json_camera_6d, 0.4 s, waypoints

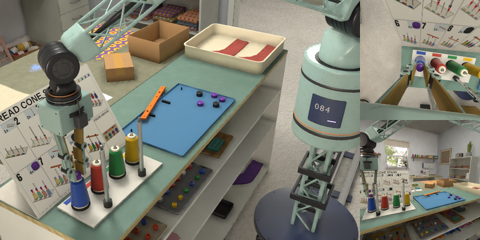R -300 144 1222, -1 84 54, 54 -45 71, 26. Base. Camera 931, 1 -84 -54
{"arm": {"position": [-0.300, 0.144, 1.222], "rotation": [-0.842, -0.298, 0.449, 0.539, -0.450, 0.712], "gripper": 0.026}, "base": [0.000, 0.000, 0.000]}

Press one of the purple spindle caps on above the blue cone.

{"arm": {"position": [-0.300, 0.144, 1.222], "rotation": [-0.842, -0.298, 0.449, 0.539, -0.449, 0.713], "gripper": 0.038}, "base": [0.000, 0.000, 0.000]}
